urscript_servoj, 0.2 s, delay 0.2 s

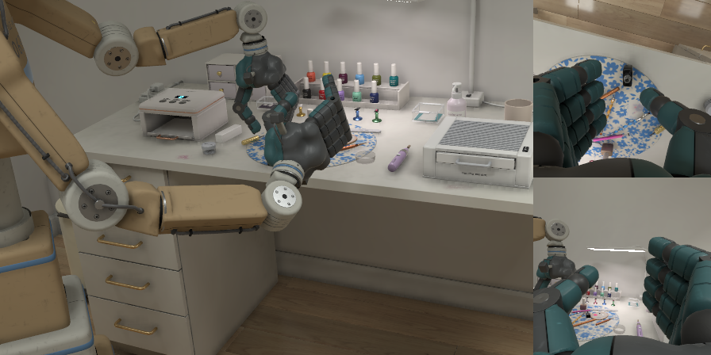R joints 20 4 59 135 -61 -39, 640 -53 268, 56 70 45, 76 -65 8, 65, tips 0 -47 180, 43 44 183, 14 44 183, -14 44 183, -43 44 183. L joints 44 18 57 21 -95 -28, 658 297 115, 8 -5 -100, -85 52 -10, 49, tips 0 39 180, 43 -36 183, 14 -36 183, -14 -36 183, -43 -36 183. Torso joints 582. Camera 142 -1369 719, 26 88 -40, 94 -32 -9
servoj([0.3516, 0.0684, 1.0262, 2.3598, -1.0616, -0.6780]) # right
rq_move(150) # right
set_thumb([0.000, -0.047, 0.180]) # right
set_index([0.043, 0.044, 0.183]) # right
set_middle([0.014, 0.044, 0.183]) # right
set_ring([-0.014, 0.044, 0.183]) # right
set_little([-0.043, 0.044, 0.183]) # right
servoj([0.7631, 0.3169, 0.9917, 0.3633, -1.6513, -0.4951]) # left
rq_move(175) # left
set_thumb([0.000, 0.039, 0.180]) # left
set_index([0.043, -0.036, 0.183]) # left
set_middle([0.014, -0.036, 0.183]) # left
set_ring([-0.014, -0.036, 0.183]) # left
set_little([-0.043, -0.036, 0.183]) # left
set_torso([0.582])

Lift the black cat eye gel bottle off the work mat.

rq_move(149) # right
set_index([0.043, 0.044, 0.184]) # right
set_middle([0.014, 0.044, 0.184]) # right
set_ring([-0.014, 0.044, 0.184]) # right
set_little([-0.043, 0.044, 0.184]) # right
servoj([0.7523, 0.2953, 0.8945, 0.3454, -1.5381, -0.5293]) # left
rq_move(174) # left
set_thumb([0.000, 0.039, 0.181]) # left
